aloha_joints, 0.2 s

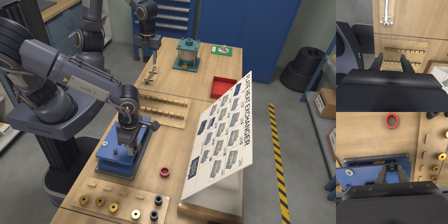R joints 22 27 22 105 -37 55 21, 444 -267 97, 0 0 -100, 0 -100 0, 31. L joints -41 12 -24 111 -16 65 115, 371 155 202, 0 0 -100, 100 0 0, 50. Torso joints 482. Base. Camera 668 -753 756, -15 72 -67, 97 24 4
[-0.707, 0.204, -0.416, 1.945, -0.282, 1.127, 2.004, 0.45, 0.376, 0.467, 0.378, 1.828, -0.644, 0.965, 0.361, 0.28, 0.482, 0.000, 0.000, 0.000]

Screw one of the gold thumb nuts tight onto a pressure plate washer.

[-0.707, 0.204, -0.416, 1.945, -0.282, 1.126, 2.005, 0.45, 0.376, 0.461, 0.381, 1.825, -0.639, 0.973, 0.357, 0.28, 0.482, 0.000, 0.000, 0.000]
